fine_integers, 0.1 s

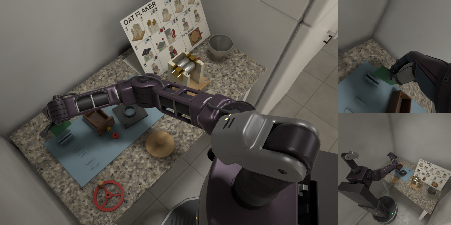R 658 -202 134, 0 0 -100, 89 -45 0, 0, tips 12 32 104, 20 44 105, 5 45 105, -9 35 47, -18 35 43. Base. Camera 165 151 1001, 11 -49 -87, -97 -23 0
65840,-20211,13365,-26750,-16387,22,38,1249,3155,10410,1958,4414,10528,546,4491,10459,-879,3534,4689,-1811,3458,4305,0,0,0

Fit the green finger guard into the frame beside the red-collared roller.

63752,-23511,16425,-25367,-18353,15,0,1376,4477,9970,1784,3644,10218,484,3894,10161,-898,3554,4649,-1762,3417,4341,1,10,2
